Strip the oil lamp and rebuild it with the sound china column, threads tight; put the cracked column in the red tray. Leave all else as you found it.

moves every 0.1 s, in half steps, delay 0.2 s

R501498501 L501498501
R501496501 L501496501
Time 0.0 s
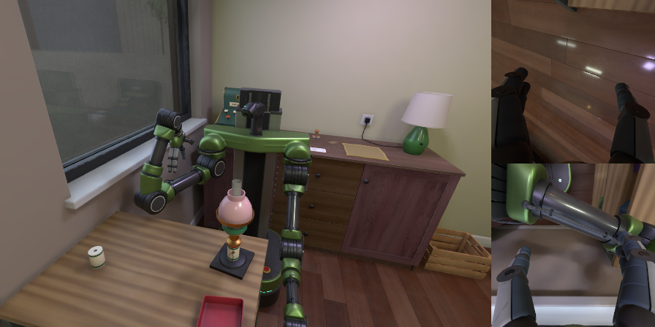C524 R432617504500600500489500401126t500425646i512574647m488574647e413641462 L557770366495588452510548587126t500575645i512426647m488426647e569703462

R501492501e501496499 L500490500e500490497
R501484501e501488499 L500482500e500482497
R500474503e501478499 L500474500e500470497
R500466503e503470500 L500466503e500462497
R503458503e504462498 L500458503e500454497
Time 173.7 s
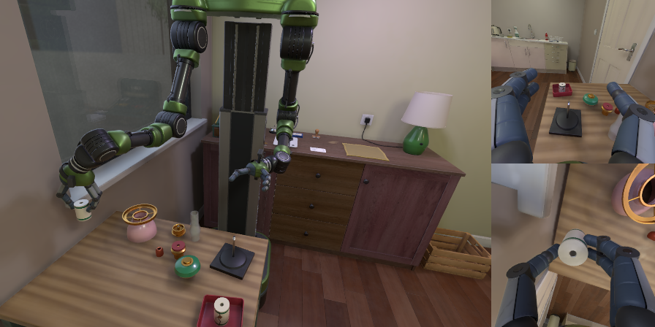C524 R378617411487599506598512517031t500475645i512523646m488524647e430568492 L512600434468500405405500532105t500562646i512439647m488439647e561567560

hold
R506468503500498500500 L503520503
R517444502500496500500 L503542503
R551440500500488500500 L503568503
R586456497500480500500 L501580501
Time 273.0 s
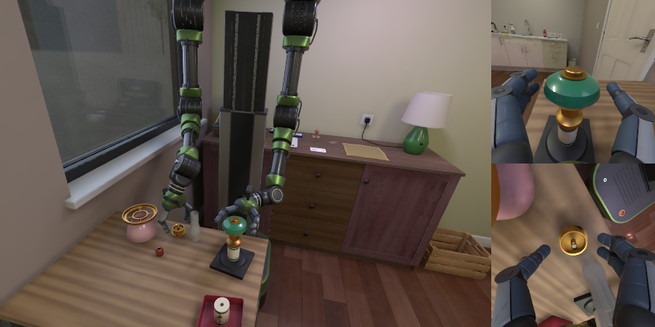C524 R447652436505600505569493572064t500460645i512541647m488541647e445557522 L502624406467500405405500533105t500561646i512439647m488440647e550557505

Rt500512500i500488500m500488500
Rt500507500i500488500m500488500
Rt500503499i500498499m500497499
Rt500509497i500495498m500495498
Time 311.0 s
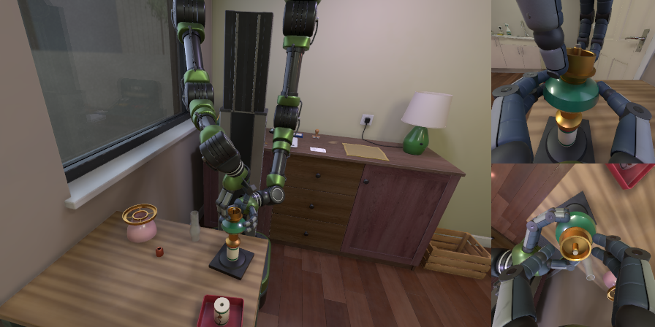C524 R501611406500600501426500432054t500464645i512537647m488534647e463536475 L501623406464499407407501536067t500543645i512461646m488456646e551557505

R499498499499526499500t500505500i500489500m500498500
R500498500500548500500t500501500i500499500m500498499
R500498503500570500500t500517494i500488496m500486495
R499498504500570500500t500531487i500478492m500474491
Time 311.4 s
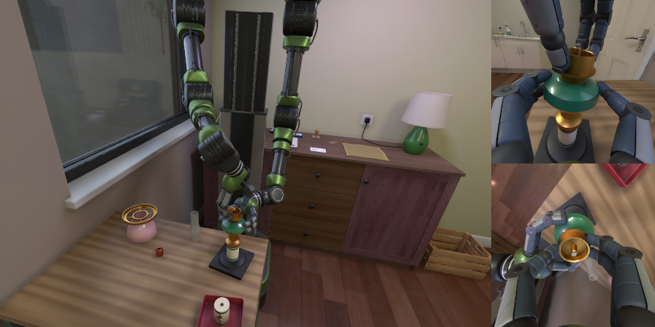C524 R501611405500600500417500444039t500472646i512527647m488529647e461537477 L501623406464499407407501536067t500543645i512461646m488456646e551557505

R499498504499554499500t500539479i500470488m500466486
R499498504500498500500t500537480i500473489 L499498501500500500500
Rt500537481i500474490m500465486 L499498501
hold
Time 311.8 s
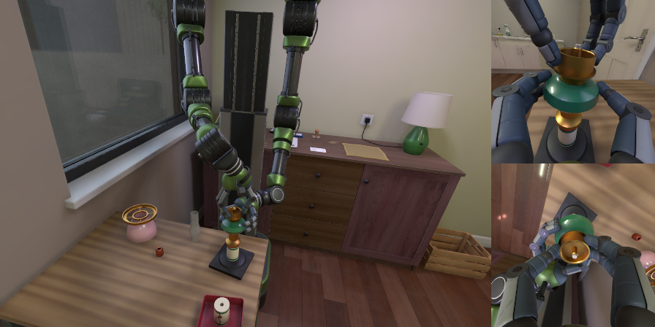C524 R502611405500600500404500473034t500475644i512524646m488528647e459542482 L501623406463499407407502537067t500543645i512461646m488456646e551557505

hold
R497498506
hold
R497498506501506499500
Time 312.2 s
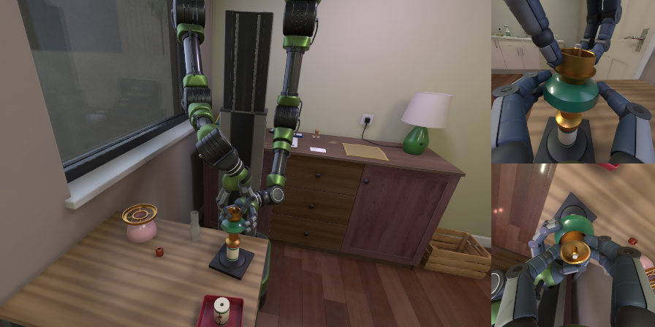C524 R502611405499600500407499464034t500475644i512524646m488528647e460541481 L501623406464499407407502536067t500543645i512461646m488456646e551557505

R496498507500514497500
R496498507500520497500
R496498507501522499500
R496498507501516499500
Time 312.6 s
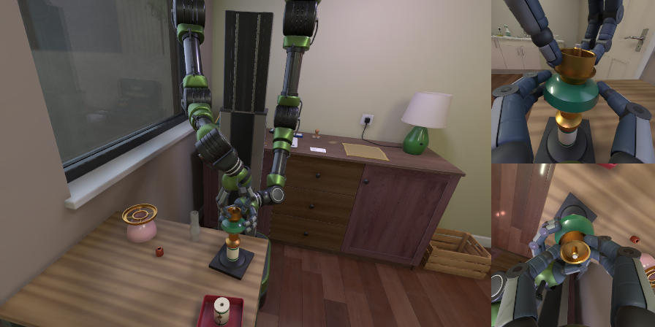C524 R502611405500600500405500469034t500475644i512524646m488529647e460541482 L501623406464499407407502536067t500543645i512461646m488456646e551557505

hold
hold
R497498503500500500500
hold
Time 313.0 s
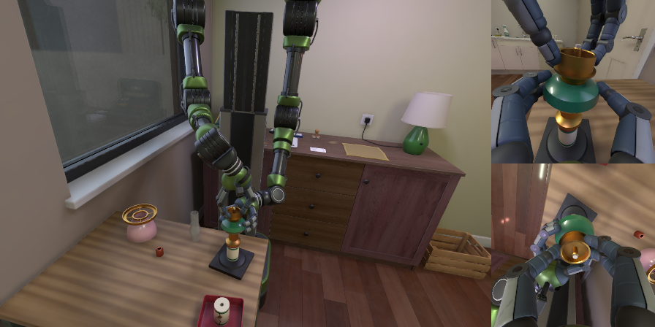C524 R502611405501600500403500476034t500475644i512524646m488529647e459543484 L501623406462499407407503537067t500543645i512461646m488456646e551557505

R499498504
Rt500536482m500463485
hold
Ri500477491
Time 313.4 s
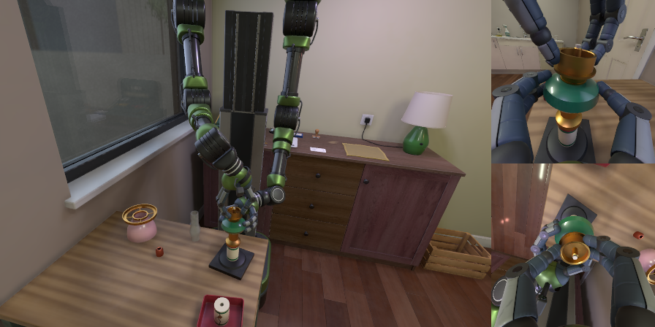C524 R502611405500600499403500476033t500475644i512522646m488529647e459542483 L501623406463499407407502537067t500543645i512461646m488456646e551557505

Rt500523491i500486495m500477493
Rt500504499i500498499m500496499
Rt500499500i500501500m500501500
Rt500498500i500502500m500502500
Rt500497500i500503500m500503500
Rt500494500i500508500m500505500
Rt500483500i500518500m500513499
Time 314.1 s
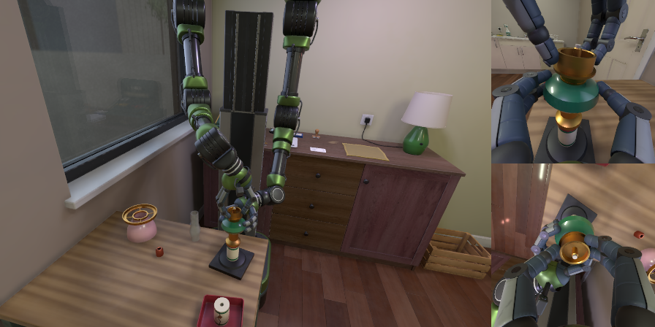C524 R502611405501600499403500477039t500472644i512525646m488531647e459542483 L501623406464499407407502536067t500543645i512461646m488456646e551557505

Rt500476501i500529500m500520500
Rt500473501i500529500m500525500
Rt500473501i500527500m500527500
Rt500478501i500518501m500523500
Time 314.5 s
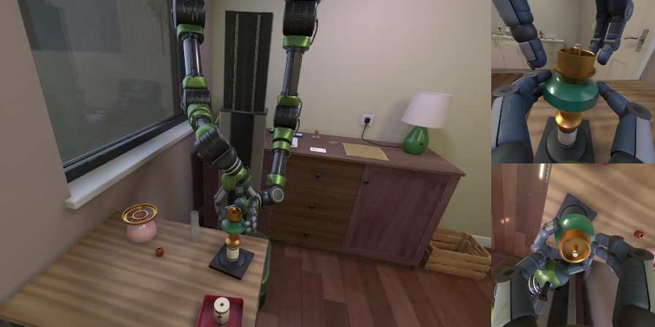C524 R502611405501600500403500476075t500454645i512547647m488546647e459543483 L501623406464499407407502536067t500542645i512461646m488456646e551557505

Rt500484500i500515500m500516499
Rm500507499
hold
R497488503500502500500
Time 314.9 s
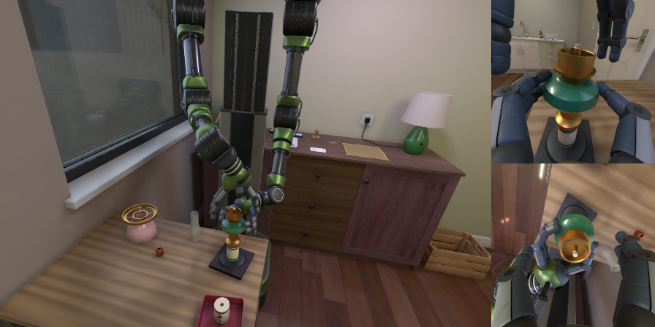C524 R502611405501600500403500476126t500426646i512573647m488574647e459542483 L501623406464499407407502536067t500542645i512461646m488456646e551557505

R497462506500504500500
R489434509500506500500
R471414514500512500500
R447416520500522500500
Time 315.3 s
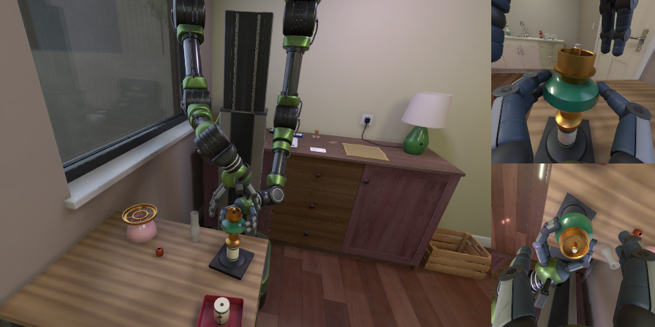C524 R501606406500600500402500478126t500425646i512574647m488574647e458544485 L501623406464499407407502536067t500542645i512461646m488456646e551557505

R419446529500534500500
R401478535500542500500
R393500538501544501500
R391512539501546501500
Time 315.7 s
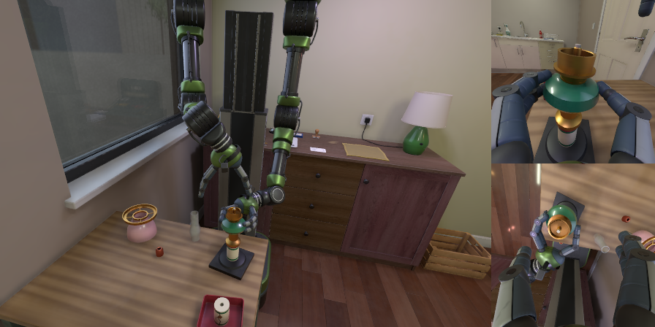C524 R489595410501600499400501497126t500425646i512574647m488574647e452549494 L501623406464499407407502536067t500542645i512461646m488456646e551557505

R393524538500546500500
R393538538500546500500
R393550538500546500500
R393558538501546501500
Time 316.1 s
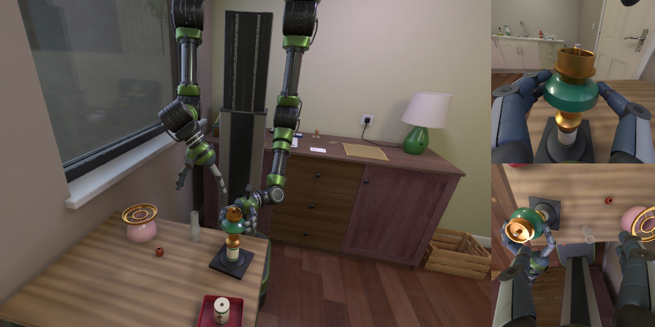C524 R471598415501600500402501522126t500425646i512574647m488574647e447553504 L501623406464499407407502536067t500542645i512461646m488456646e551557505

R393562538500546503500
R391564536499544501500
R393564538499544501500
R393564538499544501500
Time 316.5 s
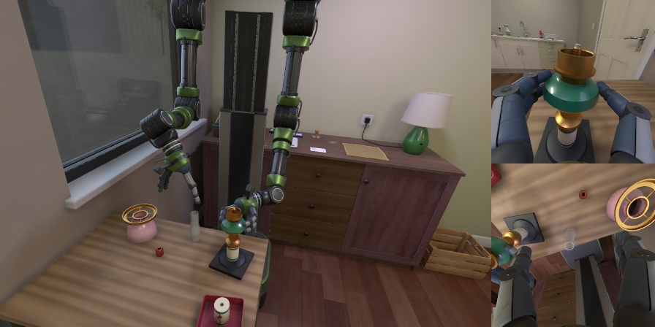C524 R452608422501600500413500549126t500425646i512574647m488574647e443556515 L501623406464499407407502536067t500542645i512461646m488456646e551557505

R393564538500546503500
R394564536499546501500
R396564538500546500500
R401558535500542500500
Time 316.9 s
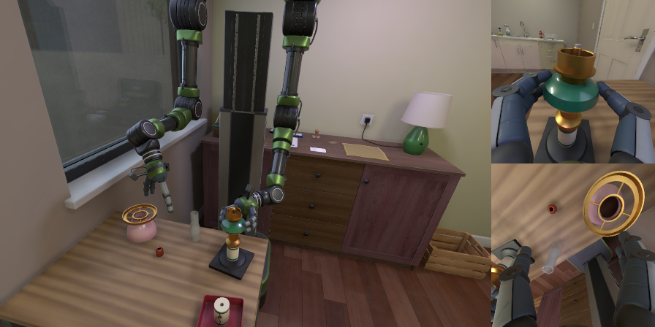C524 R429622429501600500433501574126t500425646i512574647m488574647e442557525 L501623406464499407407502536067t500542645i512461646m488456646e551557505

R415550531500536503500
R436538523500526503500
R465520514500516503500
hold
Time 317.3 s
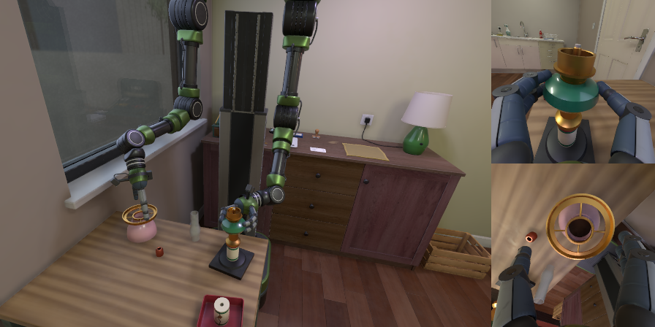C524 R413632434501600500452500588126t500425646i512574647m488574647e441557526 L501623406464499407407502536067t500542645i512461646m488456646e551557505

hold
R501498501
hold
R501504501
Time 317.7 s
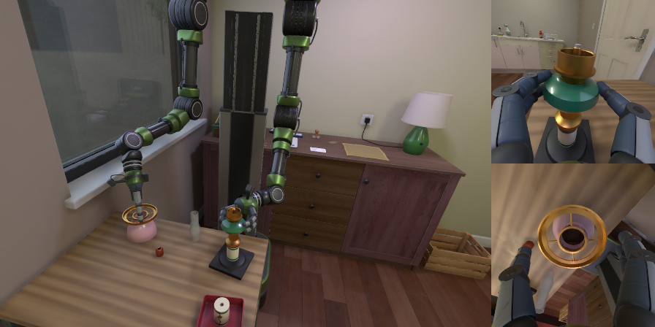C524 R412633435500600500455500589126t500425646i512574647m488574647e441557526 L501623406464499407407502536067t500542645i512461646m488456646e551557505

R501516501
R503526500
R503530500
R503524500
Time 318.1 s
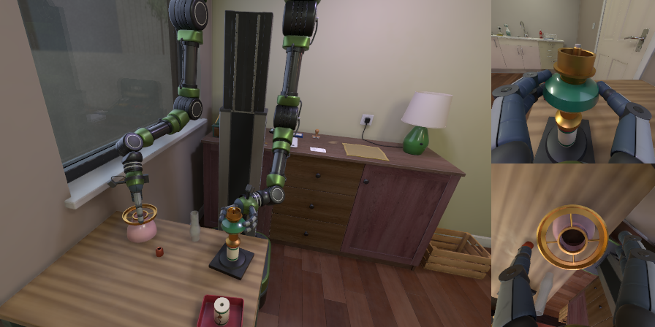C524 R412635435500600500455500589126t500425646i512574647m488574647e441557526 L501623406464499407407502536067t500542645i512461646m488456646e551557505

R501514501
hold
hold
hold
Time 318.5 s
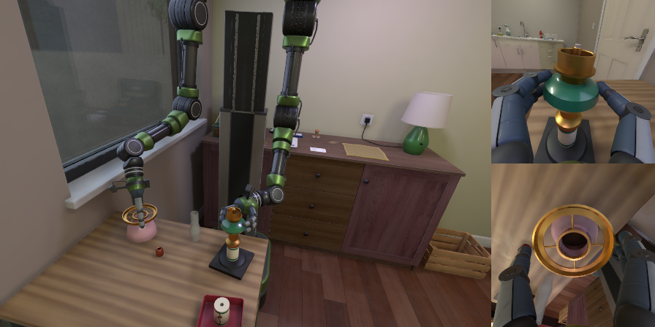C524 R412639434500600500455500589126t500425646i512574647m488574647e440557525 L501623406464499407407502536067t500542645i512461646m488456646e551557505

Rt500506499i500493500m500493500
Rt500512499i500488500m500488500
Ri500489500m500489500
Rt500501500i500499500m500499500
Rt500504503i500498502m500498502
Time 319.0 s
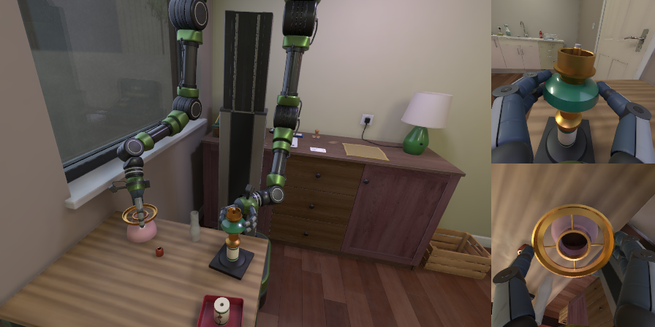C524 R412639434500600500455500589115t500433645i512565647m488565647e440557525 L501623406464499407407502536067t500542645i512461646m488456646e551557505

Rt500509504i500494503m500494503
Rt500512503i500491502m500491502
Rm500490502
hold
Ri500492502
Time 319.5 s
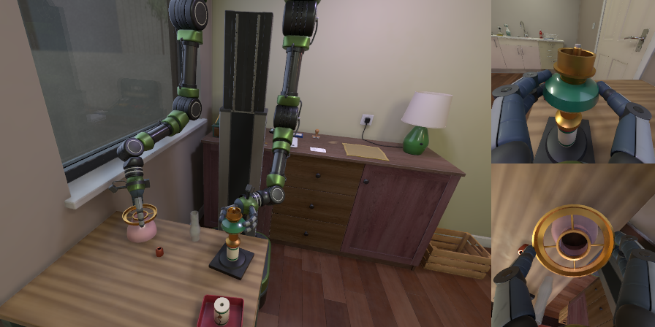C524 R412639434500600500455500589113t500434647i512565647m488565647e440557525 L501623406464499407407502536067t500542645i512461646m488456646e551557505

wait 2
R501474501500498500500
R510446498500496500500 L500498503501500501500
R536426490500490500500 L500498503503500503500
R566424481500486500500 L501498501504500504500
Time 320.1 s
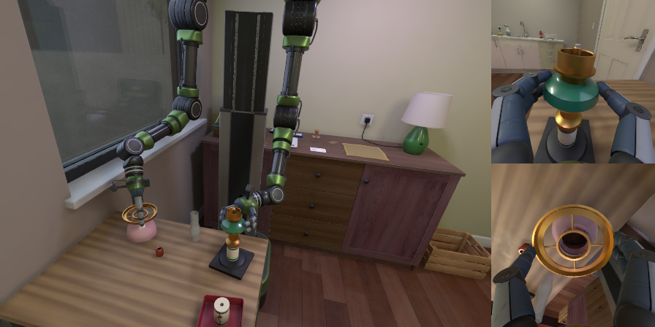C524 R412636434500600500455500589113t500434646i512565648m488565648e441557525 L501623406464499407407502536067t500542645i512461646m488456646e551557505

R589436473500480500500 L501496501504500504500
R600448467500476500500 L501496501504500504500
R607454465500474497500 L501498501504500504500
R609456464500474497500
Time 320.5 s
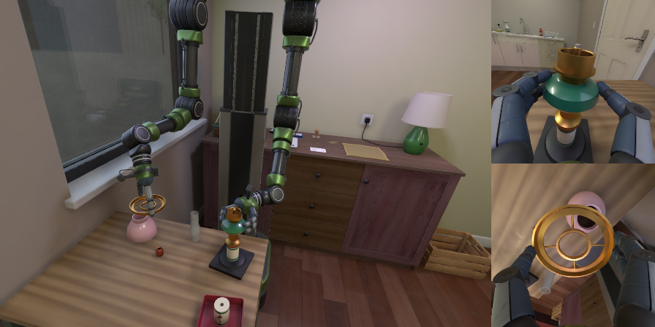C524 R427623430499600500444500583113t500434646i512565648m488565648e442557527 L501623406464501407407499536067t500542645i512461646m488456646e551557505

R609458466500474497500
R609458466499474499500
R607456465499474499500 L500496503
R609456464499474499500
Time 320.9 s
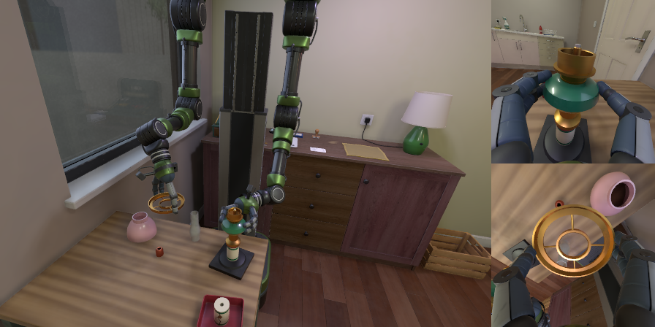C524 R446615423500600500431500573113t500434646i512565648m488565648e443557522 L501623405464502407407497536067t500542645i512461646m488456646e551557505

R609456464500474497500
R610458465500474497500
R609458466501474499500
R609456466500474500500
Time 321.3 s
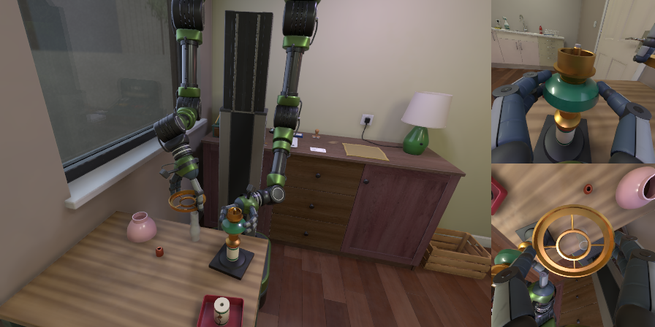C524 R466608416500600500420501560113t500434646i512565648m488565648e445555513 L501623405464502407407497536067t500542645i512461646m488456646e551557505

R607456465499474499500
R607458465500474497500
R606468467500476497500
R599482468500476497500
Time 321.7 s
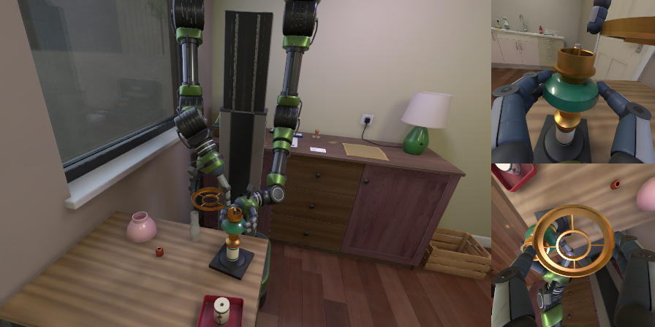C524 R486600409501600500411501546113t500434646i512565648m488565648e451552501 L501623405464502407407497536067t500542645i512461646m488456646e551557506

R571514478499482499500 L500498503
R540538488
R515538498
hold
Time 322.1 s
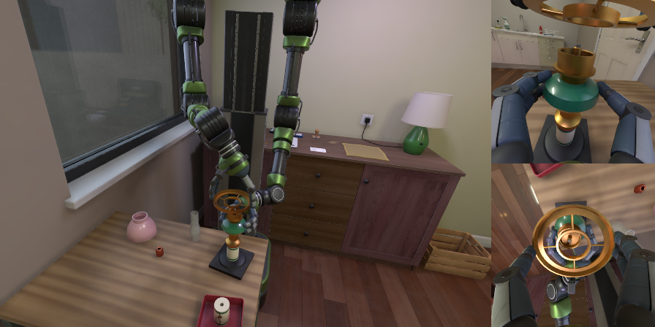C524 R500600404501600500407501536113t500434646i512565648m488565648e456548494 L502623405464502407407497536067t500542645i512461646m488456646e551557506

hold
hold
hold
R502500504
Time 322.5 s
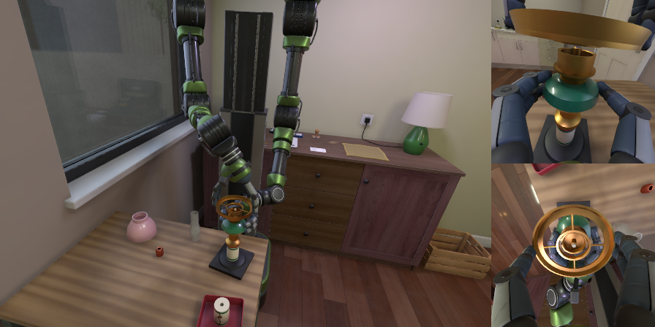C524 R501604404501600500407501536113t500434646i512565648m488565648e457548493 L502623405464502407407497536067t500542645i512461646m488456646e551557506

R500502506
R500506506
R499508504
R500510503
R500512503
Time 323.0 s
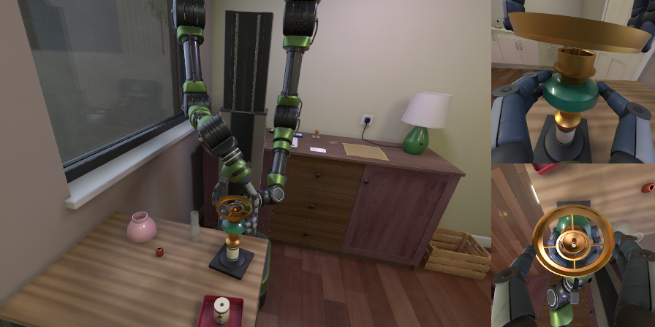C524 R502605404501600500407501536113t500434646i512565648m488565648e457548493 L502623405464502407407497536067t500542645i512461646m488456646e551557506

R500512503
R499512504
R500510503
R499512501
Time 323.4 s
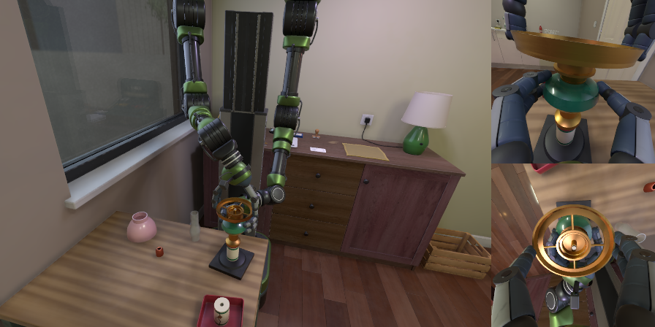C524 R502608404501600500407501536113t500434647i512565648m488565648e457548493 L502623405464502407407497536067t500542645i512461646m488456646e551557506

R499512501
R497512503
R500510503
R500510503
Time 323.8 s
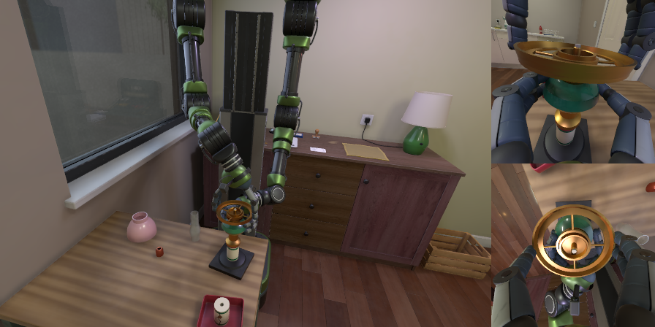C524 R502610404501600500407501536113t500434647i512565648m488565648e457548493 L502623405464502407407497536067t500542645i512461646m488456646e551557506

R500506503
hold
R499498504 L500498503
hold
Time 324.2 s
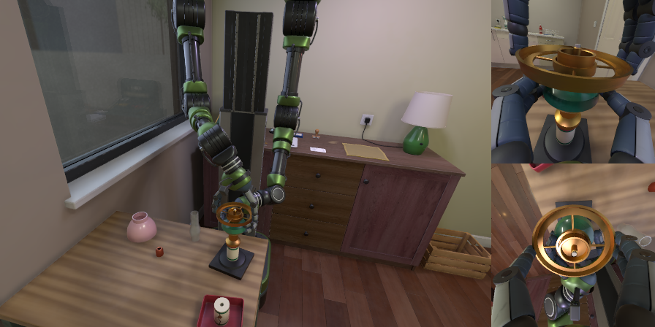C524 R502611404502600500407502536113t500434646i512565648m488565647e457548493 L502623405464502407407497536067t500542645i512461646m488456646e551557505

hold
R499498501
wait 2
Rt500506501i500495501m500494501
Rt500501500i500499500m500499500
Rt500499500i500501500m500501500
Rt500498500i500503500m500503500
R500498503t500497501i500504501m500504501
Rt500496501i500504501m500504501
Rt500496500i500503500m500503500
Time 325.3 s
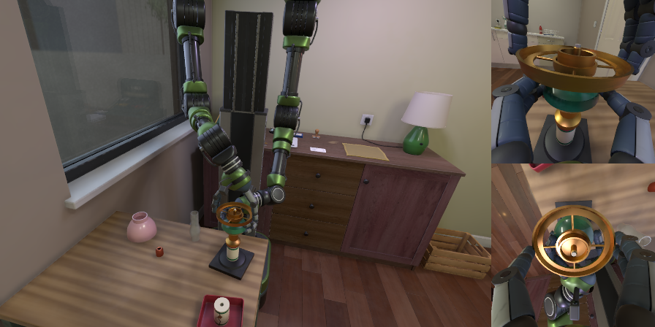C524 R502611404501600500407501536117t500432646i512567647m488567647e457548493 L502623405464502407407497536067t500542645i512461646m488456646e551557505

Rt500497499i500502499m500502499
R500492503t500498499i500502499m500502499
R499476504t500498499
R499460504
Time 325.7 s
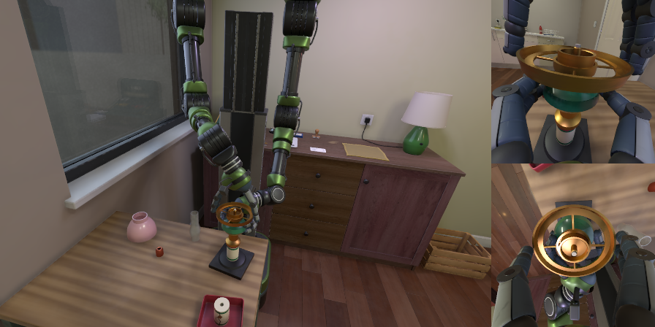C524 R502611404501600500407501536126t500428646i512571648m488571647e457548493 L502624405464502407407497536067t500542645i512461646m488456646e551557505

R499446501
R499448501m500501500
R500466503500498500500
hold
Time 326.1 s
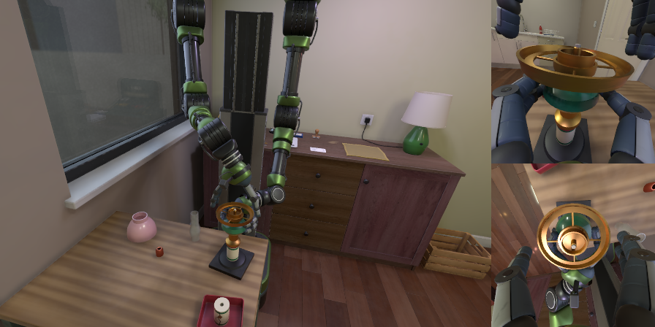C524 R502605404501600499407502536126t500426645i512572647m488573647e457548493 L502623405464502407407497536067t500542645i512461646m488456646e551557505

R500496503
hold
hold
R475498504500506500500t500507500i500495500m500494500
R446498505500512500500t500512500i500489500m500488500
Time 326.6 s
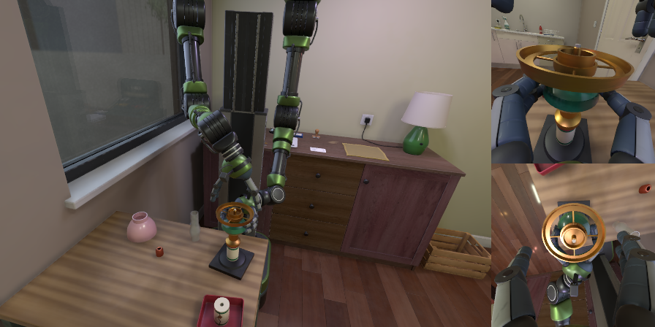C524 R502601404501600500406501535126t500426645i512573647m488574647e457548493 L502624405464502407407497536067t500542645i512461646m488456646e551557505

R414498508500518500500t500512500
R394498509500522500500t500511500i500490499m500490499
R383504510501526501500t500511500i500490499m500490499
R381510509500526503500t500511500i500490500m500489500
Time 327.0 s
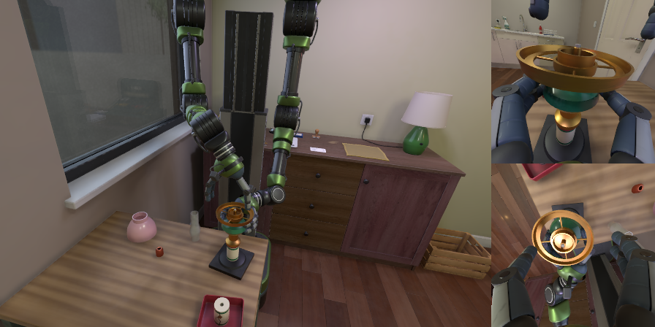C524 R491601405502600499409502542107t500438646i512562647m488562647e452551498 L502624405464502407407497536067t500543645i512461646m488456646e551557505

R386526507500524503500t500511500i500489500m500488500
R393546508499522501500t500511500i500488500m500488500
R407566507500520500500t500511500i500489500m500488500
R420584508500518500500t500511500i500489500m500488500
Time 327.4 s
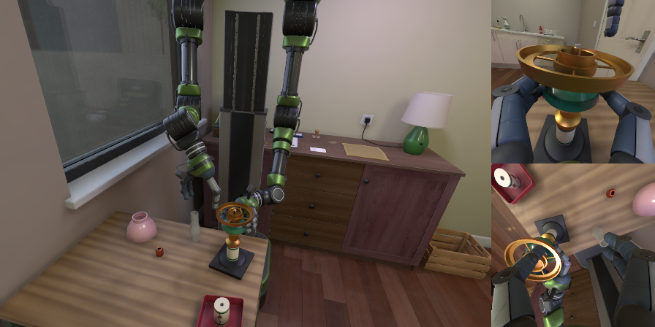C524 R470604406501600500417501556082t500451646i512550647m488549647e446553503 L502623405464502407407497536067t500542645i512461646m488456646e551557505

R430594506500516503500t500512500i500488500m500488500
R435600506500514503500t500501500i500499500m500499500
R438602506499514501500t500505499i500496499m500496499
R439602507499514501500t500504500i500496500m500497500
